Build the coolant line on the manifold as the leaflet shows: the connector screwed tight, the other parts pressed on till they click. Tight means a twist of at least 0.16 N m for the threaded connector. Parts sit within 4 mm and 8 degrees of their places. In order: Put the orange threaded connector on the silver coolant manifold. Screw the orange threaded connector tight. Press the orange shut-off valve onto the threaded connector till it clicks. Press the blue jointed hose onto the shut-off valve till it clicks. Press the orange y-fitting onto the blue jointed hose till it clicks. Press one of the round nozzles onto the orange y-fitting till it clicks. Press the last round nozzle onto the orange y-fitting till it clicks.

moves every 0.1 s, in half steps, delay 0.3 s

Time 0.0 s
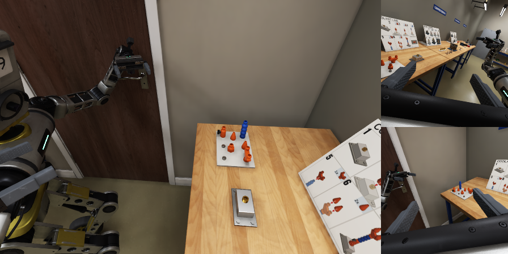C540 R431574311562510578578491439110e387633239 L446589436540507409409492460110e378641482

hold
R500496500 L500496500
R500488500e500488500 L500488500e500488500
R500476500e498474500 L500474500e500474500
R500464500e500464500 L500462500e500464500
R500454500e506454499 L500454500e502456500
R500450500e506452499 L500452500e502454500
R500454500e502454500 L500456500e502456500
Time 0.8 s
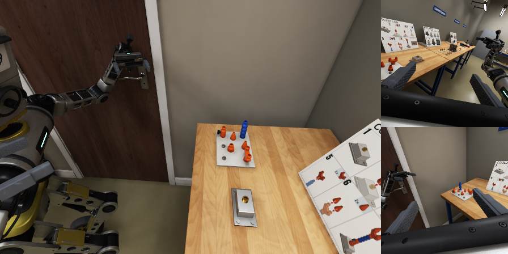C540 R431570311562510578578491439110e388630239 L446585436540507409409492460110e378637482

R500458500e500458500 L500458500e500460500
R500460500e500460500 L500460500e500460500
R500460500e500460500 L500460500e500460500
R500462500e498462500 L500462500e498462500
R500462500e498462500 L500462500e498462500
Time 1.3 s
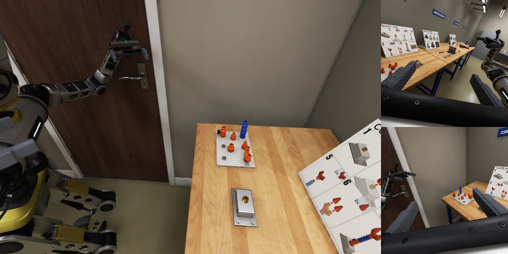C540 R431557311562510578578491439110e389617239 L446572436540507409409492460110e379625482

R500460500e502460500 L500460500e500460500
R500460500e502460500 L500460500e500460500
R500462500e498462500 L500464500e498462500
R500462500e498462500 L500462500e498462500
R500462500e500462500 L500460500e500460500
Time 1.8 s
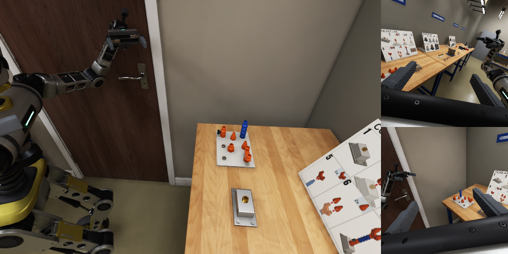C540 R431546311562510578578491439110e389606239 L446561436540507409409492460110e379614482

R500464500e498464500 L500462500e500462500
R500470500e492470501 L500470500e496468500
R500482500e490482501 L500484500e496480498
hold
hold
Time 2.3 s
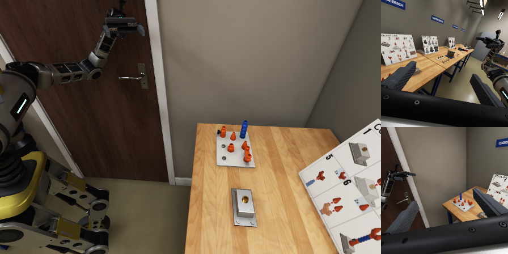C540 R431535311562510578578491439110e388596239 L446550436540507409409492460110e378603482

L500498500
hold
hold
B501500498
B504500492
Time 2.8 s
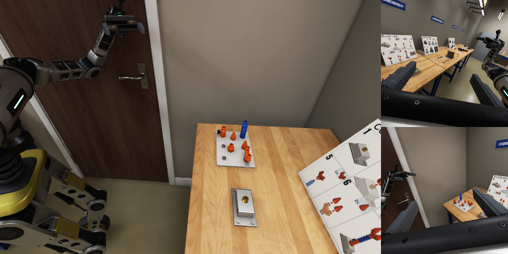C540 R431534311562510578578491439110e387593239 L446549436540507409409492460110e378601482

B509500481
B514500469
R502500500 L504500498 B520499459
R500500498 B524499450
B528498441
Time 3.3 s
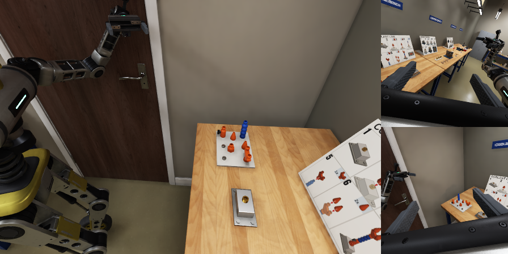C540 R431534309565510575576491435110e386593239 L451549433536507407407492463110e383601482

B531498434
L502500498 B533498429
B534498426
B535497425
B536497424
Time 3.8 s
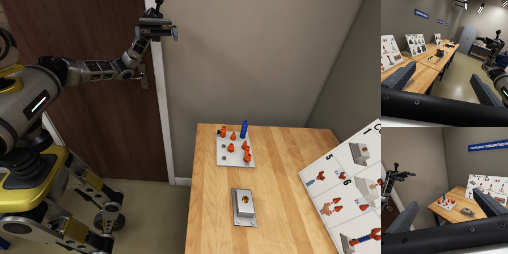C540 R433534295580510559560491420110e373593237 L479549412515507401402492485110e421600475

B535498425
B533498429
B531498435
B528498441
B524499448
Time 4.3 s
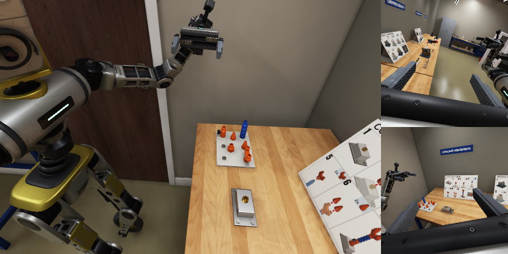C540 R430534277594510533534491407110e356594239 L508549375486507401401492514110e470600453

L498500502 B519499457
B515500468
B510500479
R502500502 B505500490
L498498504
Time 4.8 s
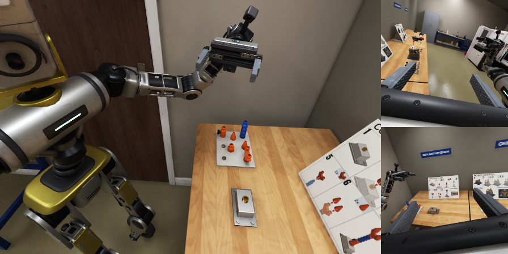C540 R425534266599510514515491402110e344593243 L521549346466507406406492533110e502601428

L498498504
hold
hold
hold
hold
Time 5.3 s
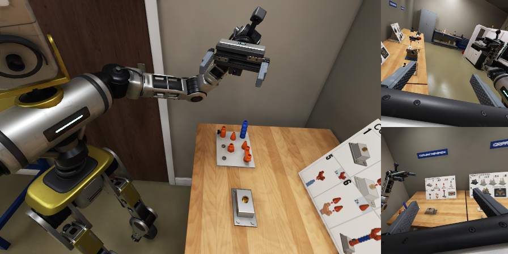C540 R424534265599510511512491401110e342593244 L522549343464507407407492536110e507601423

hold
L502508498506498501500
L505524493517494504500
L509544489529488509500
L515564488542480514500
L523584493550470519500
L531602507558462520500
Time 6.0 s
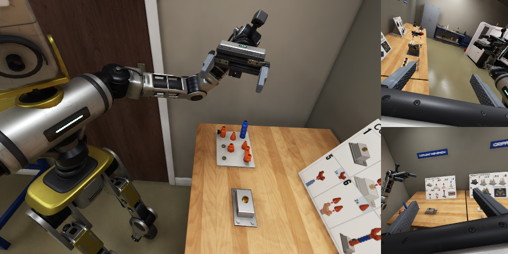C540 R424534265599510511512491401110e342593244 L523553342466514407406487532110e507600424

L539616526563452521500
L547624547565442523500e481466548
L552624569563434523500e475462553
L550620591558428520500e471466551
L546612608554424514500e466470554
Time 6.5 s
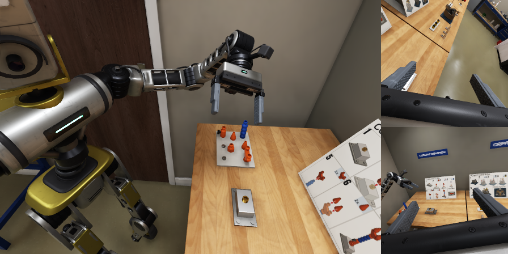C540 R424534265599510511512491401110e342593244 L532580344492558419408464483110e504594434

L539598619547424509500e467472546
L529584622539428506500e464476544
L519570617532434503500e466480538
L511556605526442499500e469486531
L505542588522452496500e474488525
